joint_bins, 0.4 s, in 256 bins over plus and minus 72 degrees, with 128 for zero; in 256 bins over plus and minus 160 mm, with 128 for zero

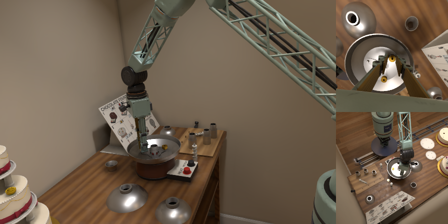R joints 17 46 94 0 40 121, 828 -244 125, 0 0 -100, 67 -74 0, 31. Torso joints 103. Camera 286 709 665, 37 -87 -33, -93 -36 -7

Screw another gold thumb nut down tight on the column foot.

128 128 128 128 128 66 46 128
